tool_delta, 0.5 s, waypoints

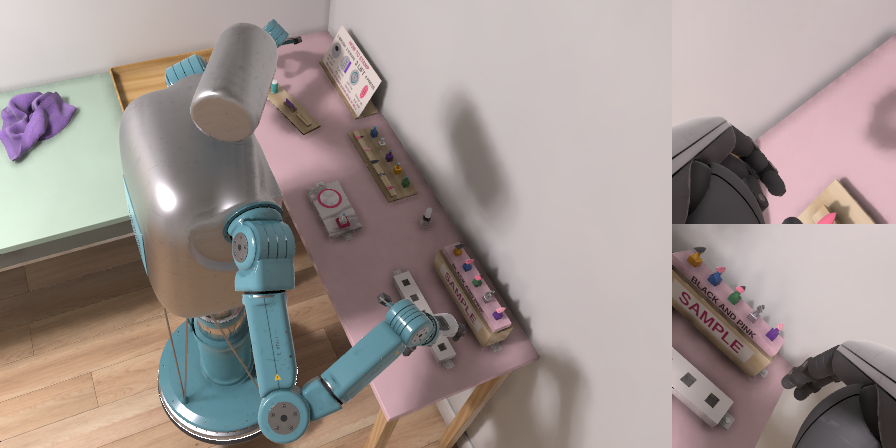R 313 1210 584, 0 100 0, 92 0 40, 96, tips 15 -12 123, 24 105 124, 6 106 125. L -132 1343 1629, 0 100 0, 56 0 -83, 12, tips 17 -27 106, 18 -65 107, 6 -44 74. Base. Camera 2213, 7 80 59, 100 -9 0

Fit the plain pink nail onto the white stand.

R500500500t500500500i499500500m499500500 L502493560500500491499t500499500i500499500m500500501 B500500500
